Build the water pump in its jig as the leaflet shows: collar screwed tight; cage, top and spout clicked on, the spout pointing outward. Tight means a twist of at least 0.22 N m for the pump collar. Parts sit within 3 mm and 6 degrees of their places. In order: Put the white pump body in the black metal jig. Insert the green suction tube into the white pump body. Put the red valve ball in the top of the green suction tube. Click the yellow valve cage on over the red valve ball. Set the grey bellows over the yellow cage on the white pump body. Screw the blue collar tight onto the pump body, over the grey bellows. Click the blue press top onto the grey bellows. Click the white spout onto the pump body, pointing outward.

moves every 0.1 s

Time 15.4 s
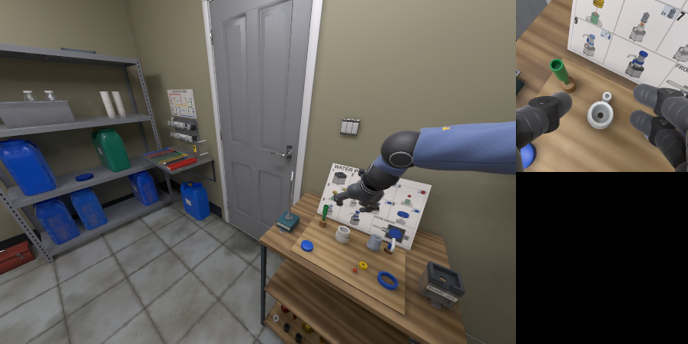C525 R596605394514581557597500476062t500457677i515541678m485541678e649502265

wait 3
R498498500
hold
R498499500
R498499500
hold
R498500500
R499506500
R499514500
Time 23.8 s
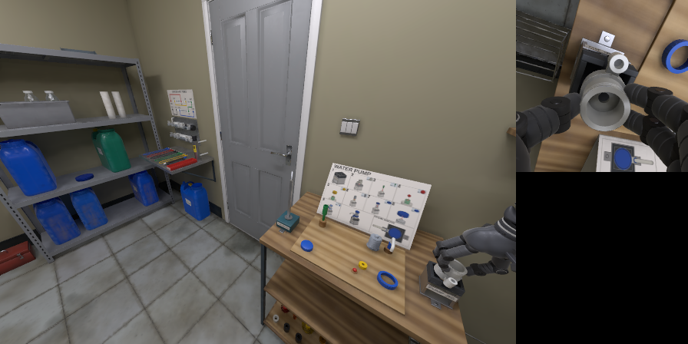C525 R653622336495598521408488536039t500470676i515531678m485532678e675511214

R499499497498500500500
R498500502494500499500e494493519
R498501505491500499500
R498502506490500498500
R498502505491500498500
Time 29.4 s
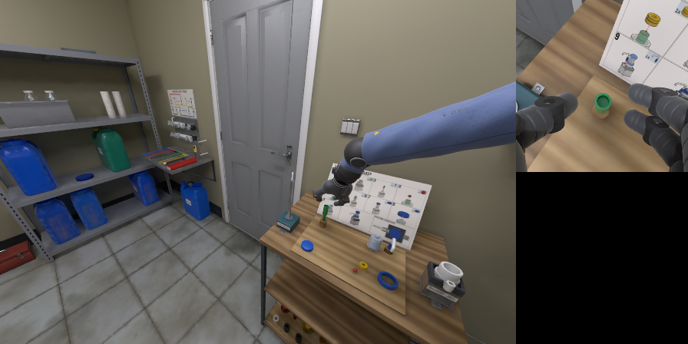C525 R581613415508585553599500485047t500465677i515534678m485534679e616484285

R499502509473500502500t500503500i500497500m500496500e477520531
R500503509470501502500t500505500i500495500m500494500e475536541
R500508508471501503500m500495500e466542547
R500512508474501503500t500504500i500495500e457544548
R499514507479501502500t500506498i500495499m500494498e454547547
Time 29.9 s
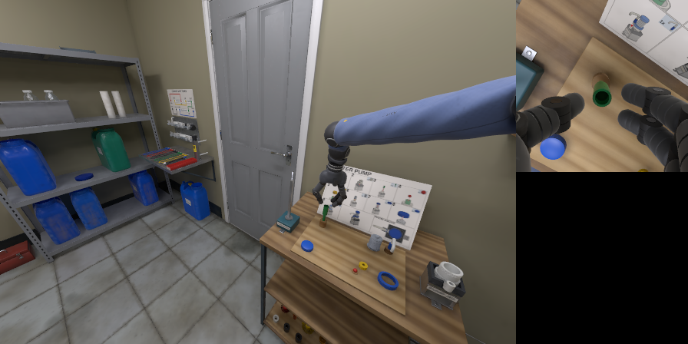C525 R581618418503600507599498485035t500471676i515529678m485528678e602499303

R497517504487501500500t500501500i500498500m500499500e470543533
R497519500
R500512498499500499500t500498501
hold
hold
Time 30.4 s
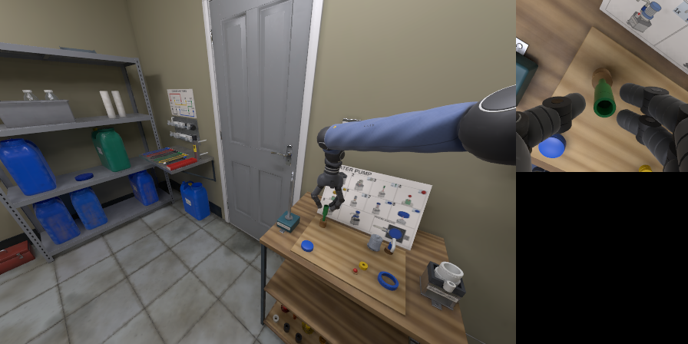C525 R581624418503600500599497485033t500471676i515527678m485527678e595510311

hold
hold
hold
R500500499
hold
hold
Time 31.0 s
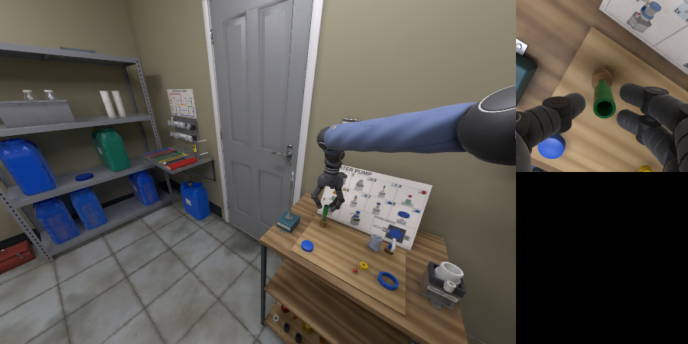C525 R581624418503600500599497485033t500471676i515527678m485527678e595510311

hold
Rt500505500i500495500m500495500
R499498499
Rt500505500i500495500m500495500
Rt500505500i500495500m500495500
Rt500504500i500495500m500495500
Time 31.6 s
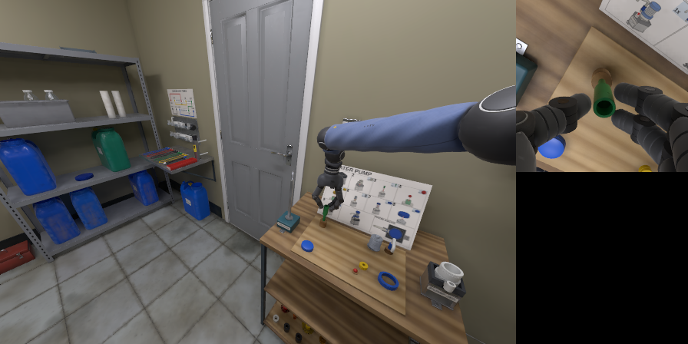C525 R581624418503600500599497485020t500478676i515521678m485521678e595510311

Rt500505500i500495500m500495500
Rt500504500i500495500m500495500
Rt500505500i500495500m500494500
Rt500499500i500499500m500499500
Rt500505498i500497499m500496498
Rt500511495i500493497m500492496
Rt500516493i500490495m500489495
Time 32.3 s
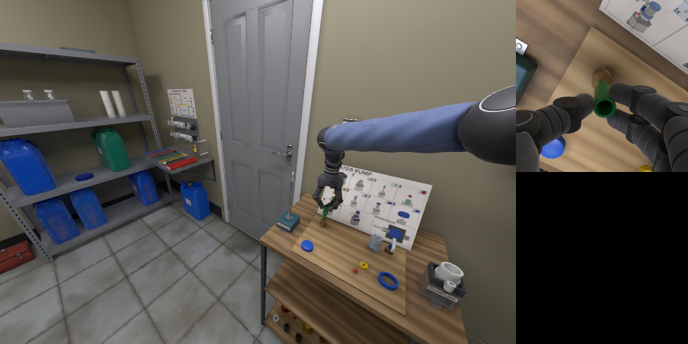C525 R581624418503600500599497485012t500482676i515516678m485516678e595510311

R499495499t500514494i500490496
R499487499m500489496
R499477499
R500469499
R502461495
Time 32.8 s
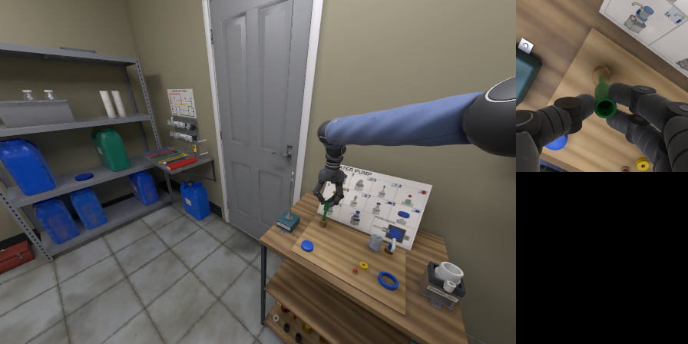C525 R581616418503600500599497485010t500483676i515515677m485516678e594505309

R507454490
R514452482
R522457474
R529465466
R532473462
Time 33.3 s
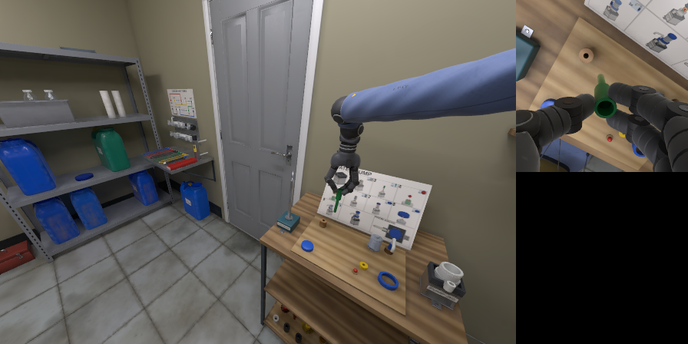C525 R590594408503600500599497485010t500483676i515515677m485516678e602489298

R534479460499501500500
R534484458
R535488457
R535491457
R535494458499501500500
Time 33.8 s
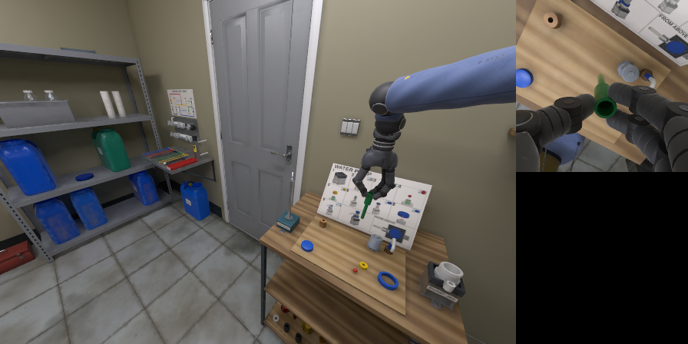C525 R609587386503600500599497484010t500483676i515515677m485516678e621480277

R535496458
R535497458
R535497458
R535498458499501500500
R534498458
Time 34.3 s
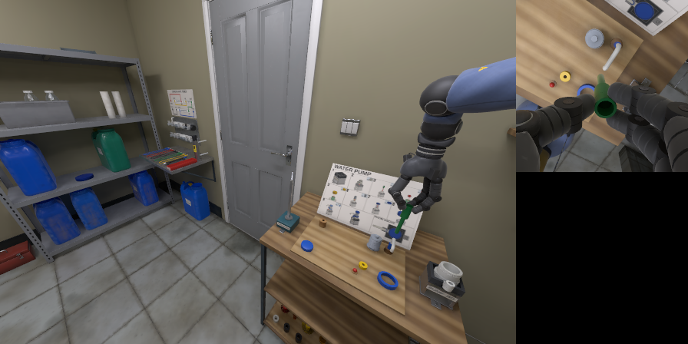C525 R626586367503600500599497483010t500483676i515515677m485516678e638477256

R535498458
R535499457500501500500
R534501458
R535504458e520503463
R528512466
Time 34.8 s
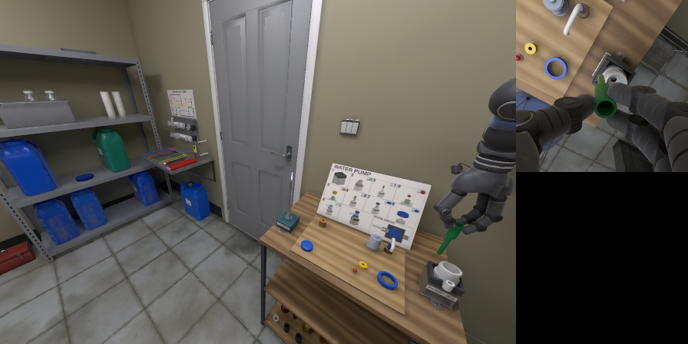C525 R647587342503600500598497481010t500483676i515515677m485516678e650477234

R516521479
R506526491
R501524498
R499517500
R498507499
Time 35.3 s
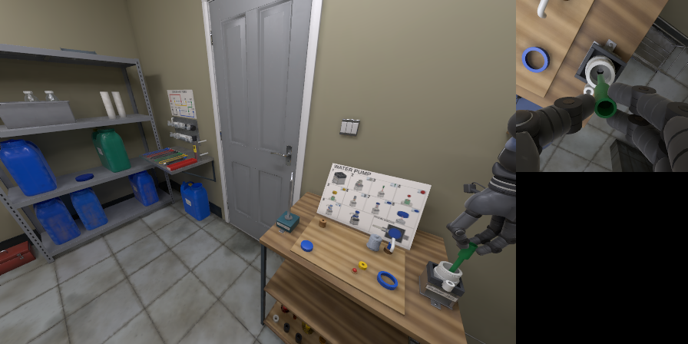C525 R652599337503600500598497482010t500483676i515515677m485516678e656483231

hold
hold
hold
hold
hold
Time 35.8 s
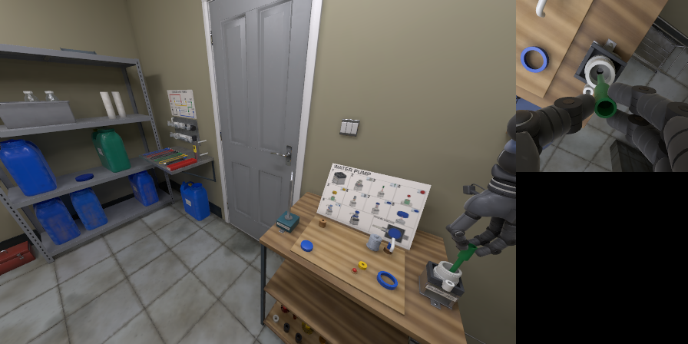C525 R652599337503600500598497481010t500483676i515515677m485516678e656483231

R498498501
hold
hold
hold
R497500502499500499500
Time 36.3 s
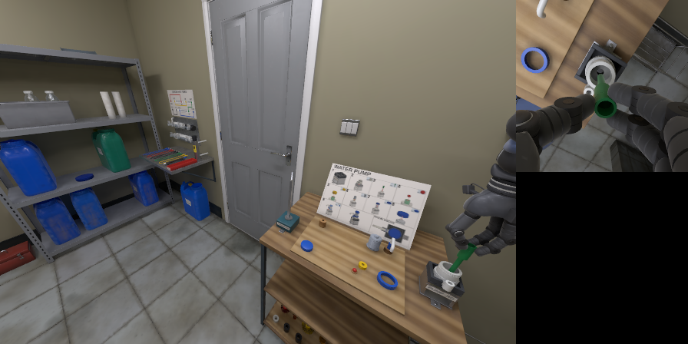C525 R651599337503600500598497481010t500483676i515515677m485516678e656483231

R497501504
R497503506499500498500
R498503504
R497502502
R498501500
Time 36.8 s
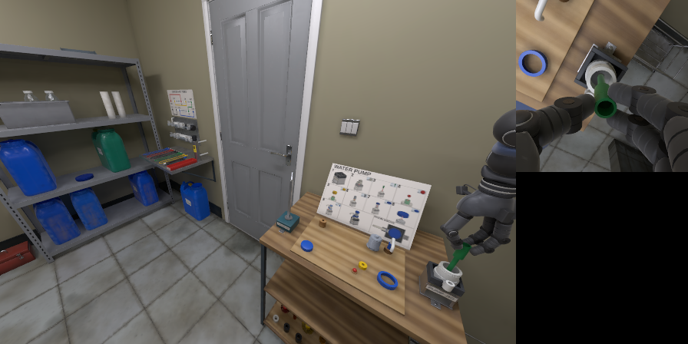C525 R651601339505600498598495481010t500483676i515515677m485516678e654483235

R498502500
R498503500
R498503500
R499503500
hold
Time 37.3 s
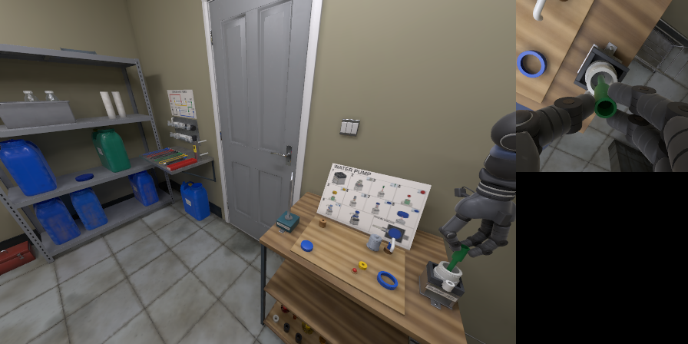C525 R651603339505600498598495481010t500483676i515515677m485516678e655484235

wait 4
R498499499
hold
hold
hold
R499507500
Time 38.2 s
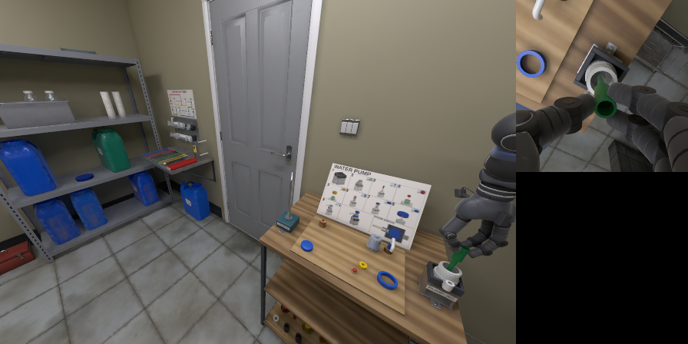C525 R651604339505600498598495481010t500483676i515515677m485516678e655485235

R499516500
R499523499
R498524500e505513508
R498525500
R498523499
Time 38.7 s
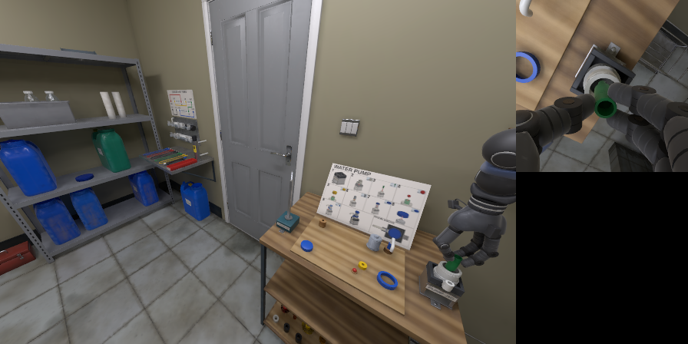C525 R651615339505600498598495482010t500483676i515515677m485516678e657490238

R499517499
R499510500
hold
hold
hold
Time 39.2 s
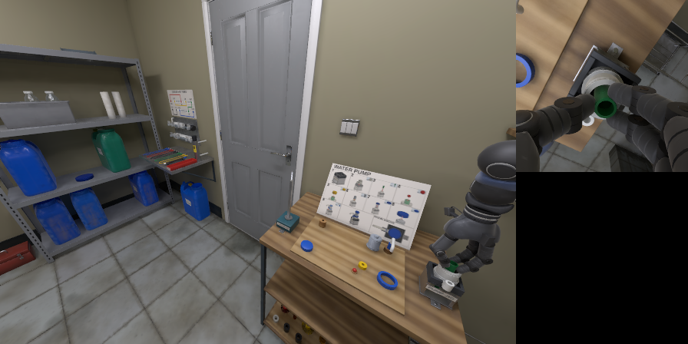C525 R651621339505600498598495481010t500483676i515515677m485516678e659493239

hold
Rt500507497i500495498m500495498
Rt500499500i500499500m500499500
Rt500498500i500502500m500501500
Rt500498500i500503500m500503500
Rt500497500i500504500m500504500
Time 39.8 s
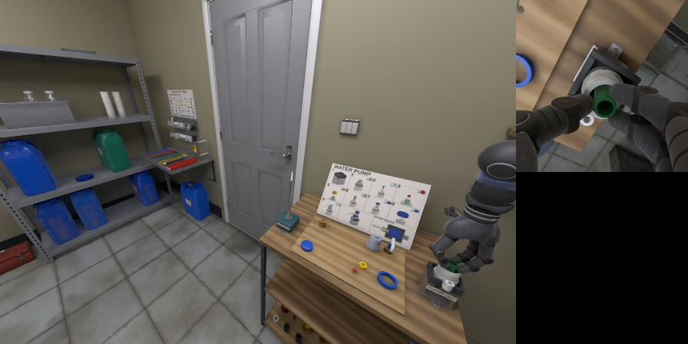C525 R651621339505600498598495481016t500480676i515518678m485518678e659493239

R498496500t500494500i500507500m500507500
R498489500t500495500m500506500
R497480500
R492471500503503499500
R483468501507505499500
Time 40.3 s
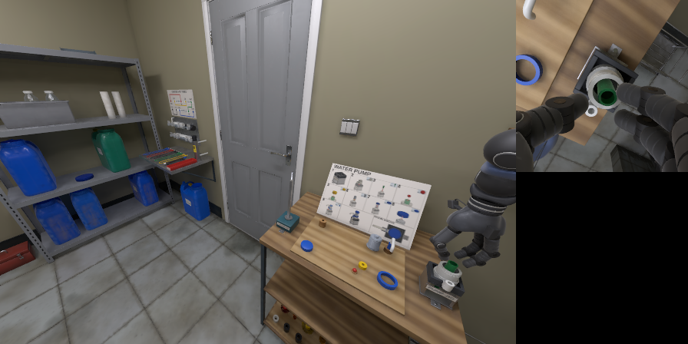C525 R649612339506600501598495479027t500475676i515524678m485524678e658490236

R468477503516508498500e509497469
R454491506523510498500e516507464
R446502507528512499500e521518466
R445508507530513500500e521523474
R446513507526514503500e514523493
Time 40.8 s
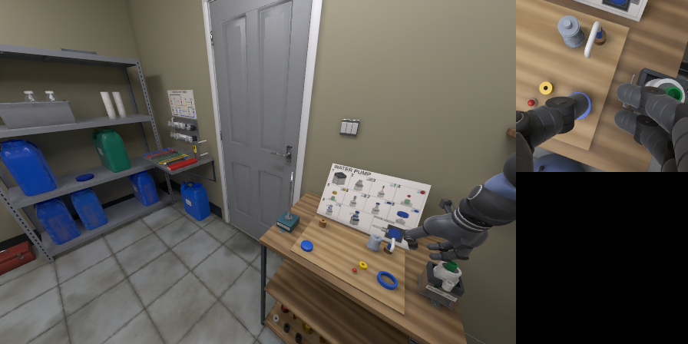C525 R625610344513590541591506459027t500474676i515524678m485524678e665492222

R446517508520514505500
R449522510512514507500
R451527509506514508500
R455531508503513509500e490515546
R458533507503512508500e489517546
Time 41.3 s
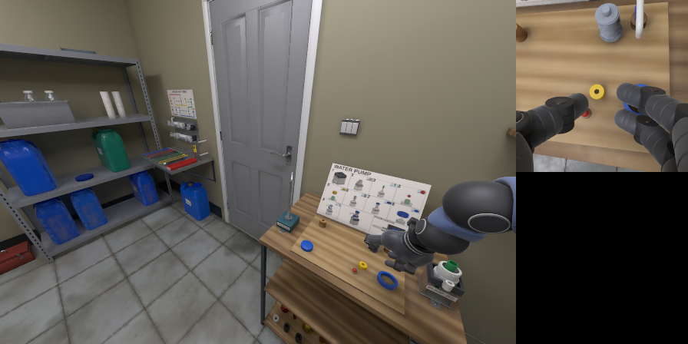C525 R601624348514585551576524440027t500474676i515524678m485524678e662499240

R463535506502510507500e490522544
R468536506501508506500e491524540
R476530504501506504500
R483521502501504502500
R491510500
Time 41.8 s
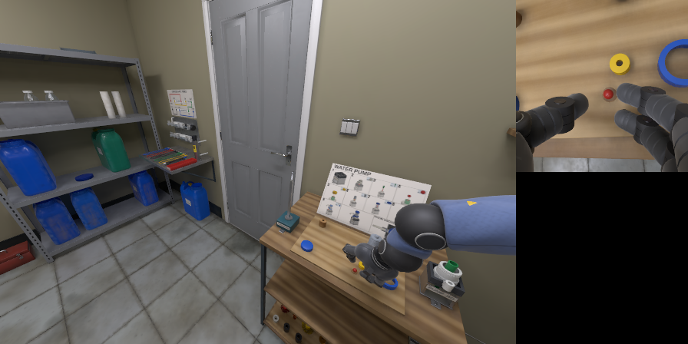C525 R588639350514585552566531432027t500474676i515524678m485524678e656508259

hold
hold
R499499500
hold
hold
R499499500
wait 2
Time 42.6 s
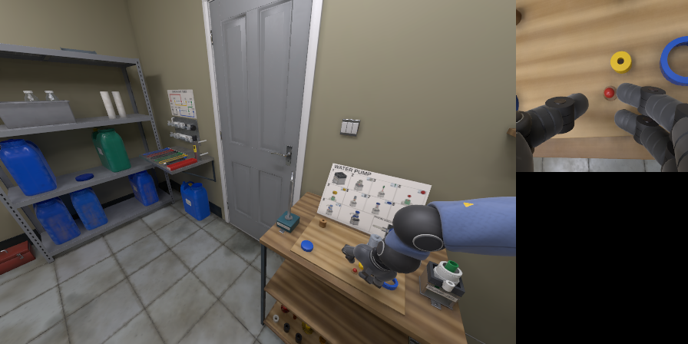C525 R588640351514584552567531432027t500474676i515524678m485524678e656509260

R500501503490500502500m500499500
R501503507480500504500t500505499i500497499m500496499
R501504511471500506500t500501500i500499500m500499500e491512521
R501507512468500507500t500505499i500496499m500495499e487520531
R501514510470501507500t500501501i500499501m500499500e483522536
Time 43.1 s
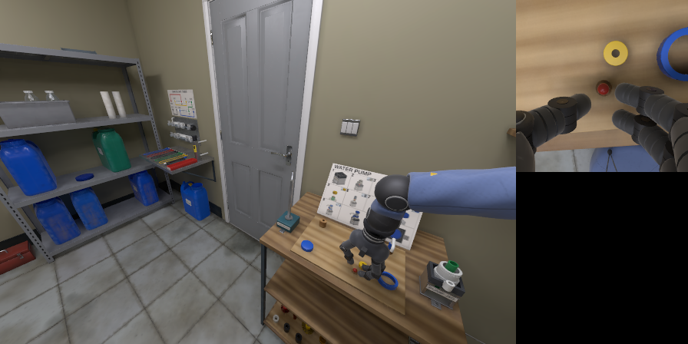C525 R589643353506598518565510425023t500477676i515522677m485522678e652512268

R500518508478501505500t500502500i500499500m500498500e480517535
R499519504488500502500t500507498i500494499m500494499
R499514501t500499501i500499501m500500501
R500508499i500501501
Rm500503501
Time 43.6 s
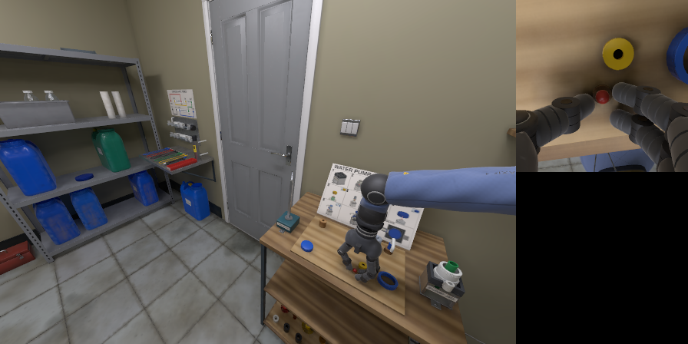C525 R590651355502600498564497424017t500481676i515520678m485520678e647518278

Rt500496501
Rt500496501
Rt500495501
R498500500t500495502
R498499500t500494502
R498499501
R498499501499500499500t500494502
hold
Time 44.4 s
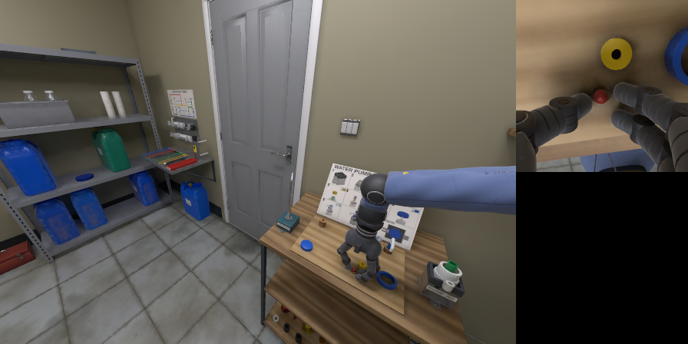C525 R590651355502600497564497423021t500478676i515521678m485521678e646518279

R498500501
hold
hold
Rt500499501i500497500m500497500
Rt500504501i500495500m500495500
Rt500505500i500495500m500495500
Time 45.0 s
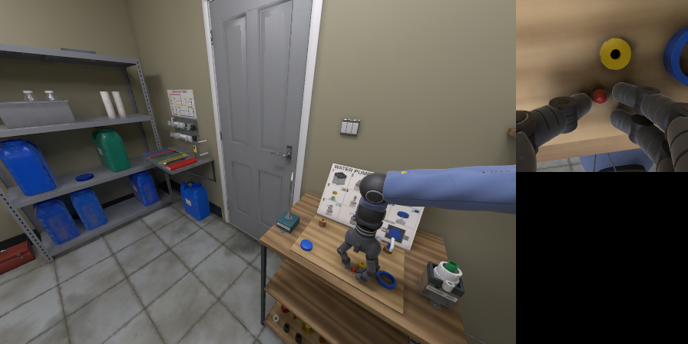C525 R590651355502600497564496423020t500477677i515520678m485519678e646518279

Rt500506500i500495500m500494500
Rt500507500i500495500m500494500
Ri500495500m500494500
Rt500507500i500499500m500494500
Rt500503498i500498499m500499499
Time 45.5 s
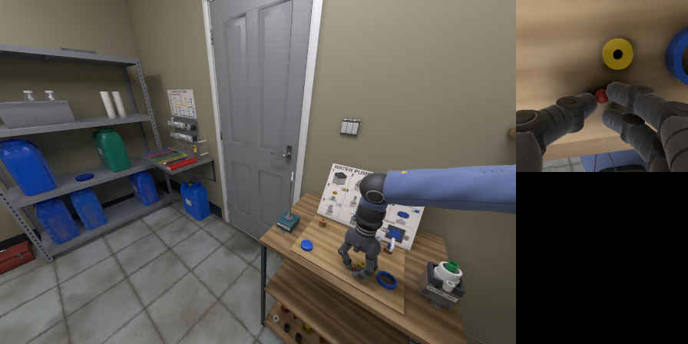C525 R589651355502600497564497423006t500484678i515514679m485510678e646518279

Rt500502498
R499498499
R499493499
R499490500
R499489500
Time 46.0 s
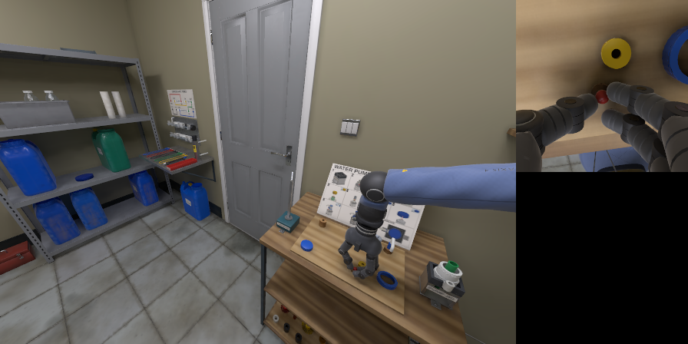C525 R590649355502600497564496423006t500484676i515514678m485510677e646517278

R498492500
hold
R499499500
hold
R499498499
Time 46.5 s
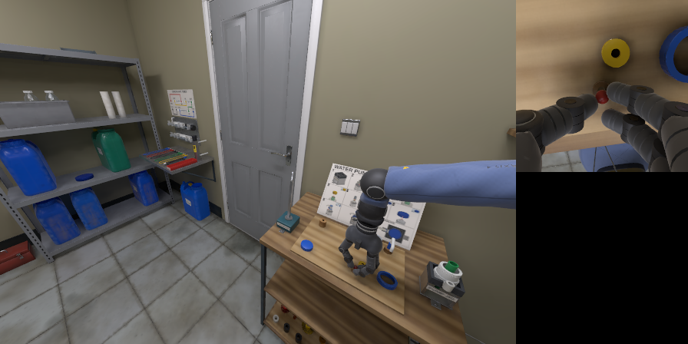C525 R590647355503600497564496423006t500484676i515514678m485510677e646516278

R499490499
R500479500
R503465499
R507454498
R513448496e502470478
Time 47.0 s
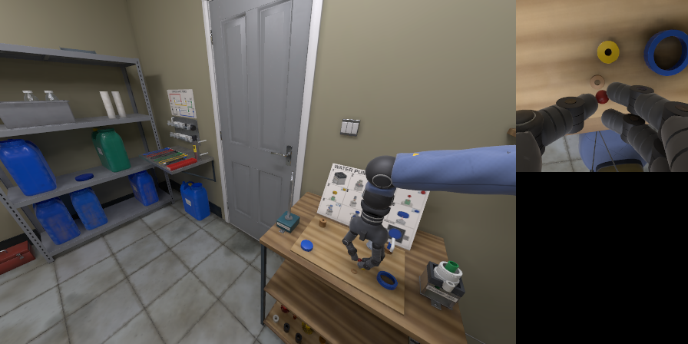C525 R591637355503600497564496424006t500484676i515514678m485510677e646508273

R521448493e504469473
R529453491e507473470
R536458489e502465468
R542466487e501467467
R546470486e506477467
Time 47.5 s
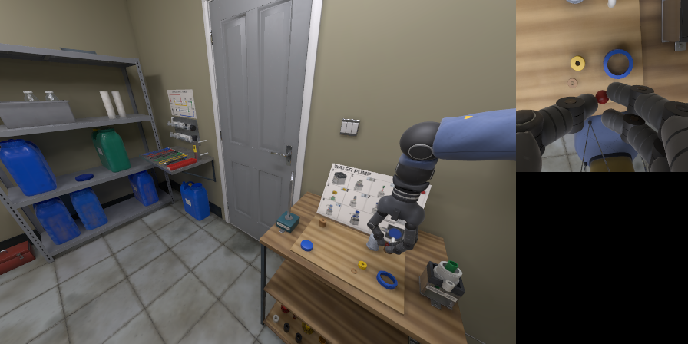C525 R608611350502600497564497424006t500484676i515514678m485510677e647490257

R550478485e513490468
R552484484e514495470
R553489484e514499472
R553492484e513501474
R551499484e513505478
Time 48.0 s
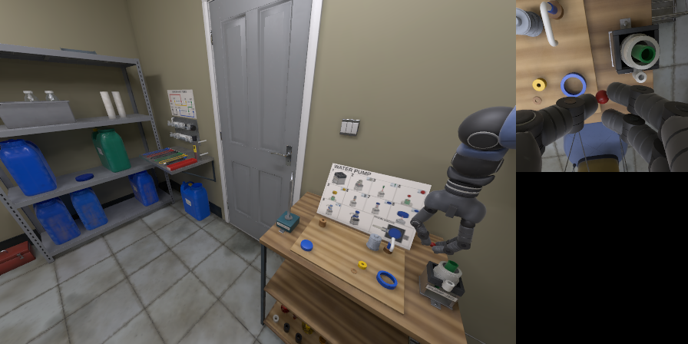C525 R636603341502600497564497423006t500484676i515514678m485510677e654487240

R546506485e513509483
R532515489e512512491
R516519495e509513499
R503516499
hold
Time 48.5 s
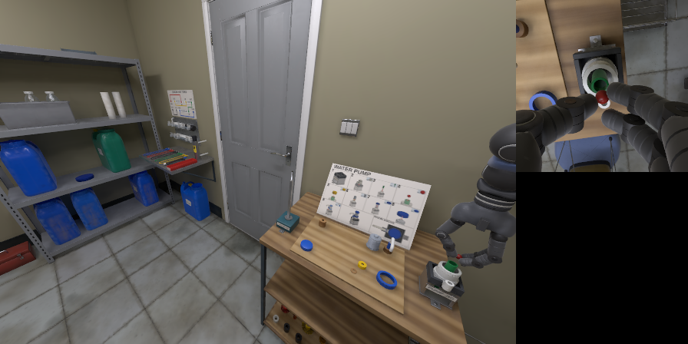C525 R650611337502600497564496423006t500484676i515514678m485511677e659491236

hold
hold
hold
R499499500
R499501500
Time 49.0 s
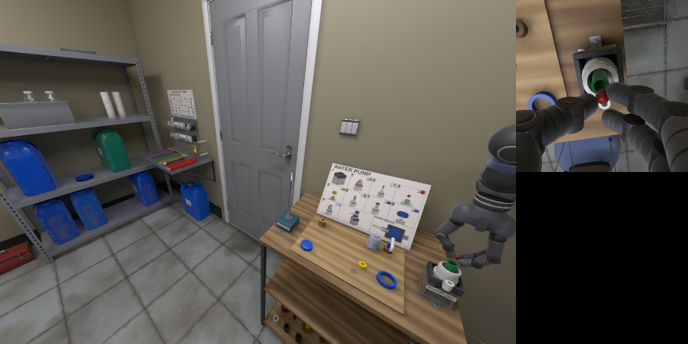C525 R650611337502600497564496423006t500484676i515514678m485511677e659491236

R499507501
R499512501
R499513501
R499509500
hold
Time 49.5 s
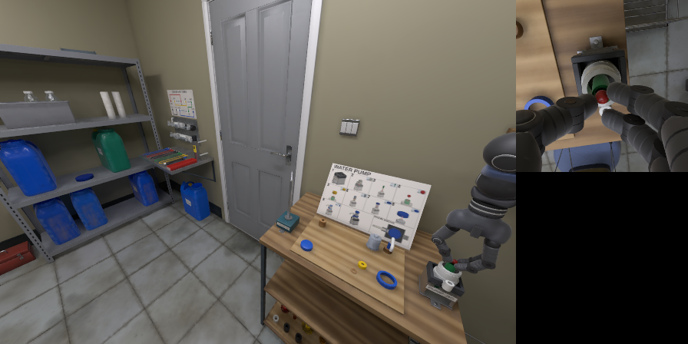C525 R650617337502600497564496423006t500484676i515514678m485511677e660494237

hold
hold
R498499500
Rt500501500i500499499
R499498500t500501500i500499500
Rt500499500i500501500m500501500
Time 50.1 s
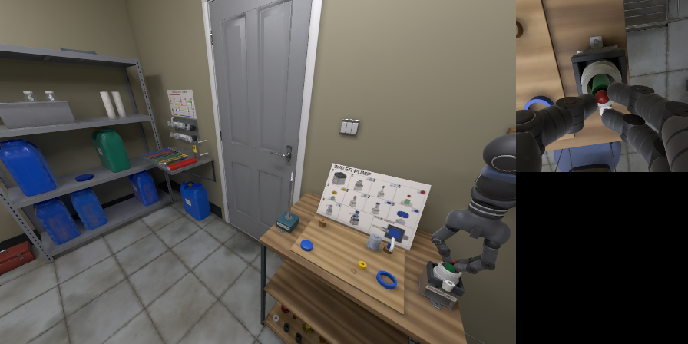C525 R650617337502600497564496423006t500484677i515514678m485511677e661495237

Rt500497500i500503500m500503500
Rt500496500i500504500m500505500
Rt500494500i500507500m500509500
R498495500t500487500i500513500m500516501
R497486500501499500500t500489500
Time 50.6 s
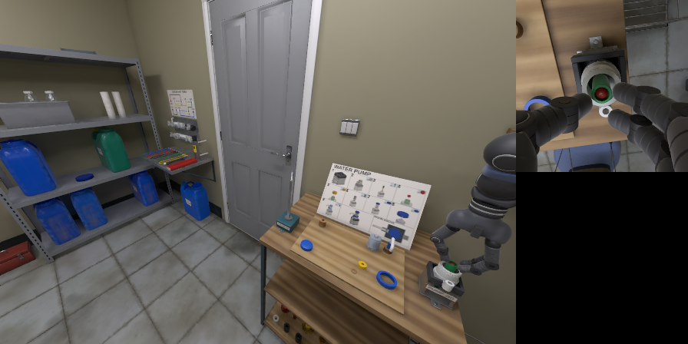C525 R650616337502600497564496423023t500476677i515522678m485520678e660494237

R491479502504496499500
R478477506510493497500m500504500
R466483510516489494500e505494476
R456494514523486491500e509500472
R450505516526484489500
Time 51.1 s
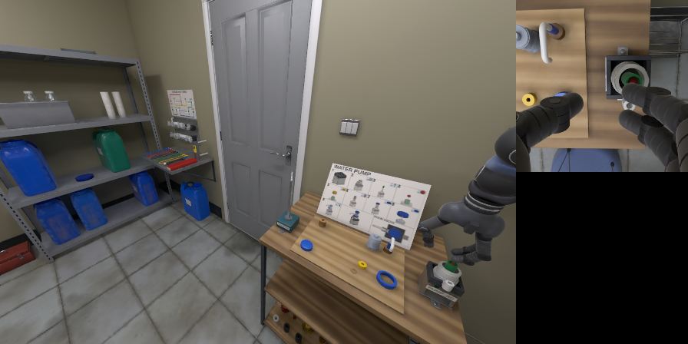C525 R638608342510598519575506435038t500469677i515530678m485529678e662490227

R449514515526483488500
R451520516521482488500
R454525515513482489500e502516522
R457530515506483490500e495514536
R461535514501484491500e491515543
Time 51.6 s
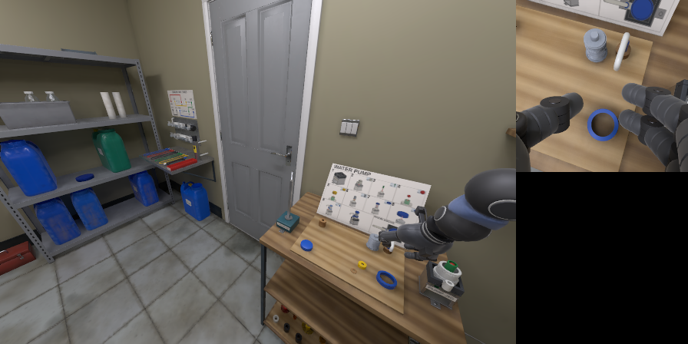C525 R615619351517584551593504463038t500469677i515530678m485529678e662496235

R465538513499486492500
R470539511498488492500
R475536509498490494500
R481529506499493496500
R488519503500496498500e498514515
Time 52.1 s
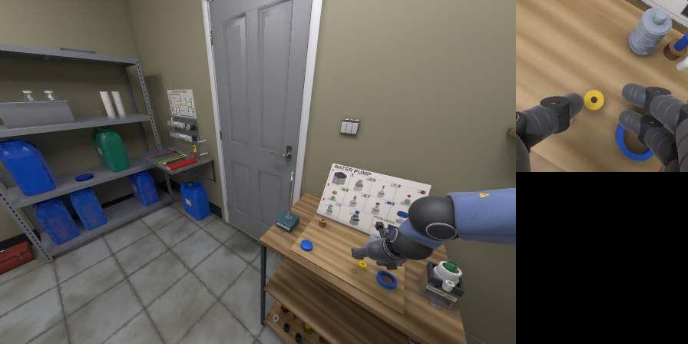C525 R601638357517584552598491482038t500469677i515530678m485529678e657505256

R494509501
R497501500
hold
hold
R500500503490500502500
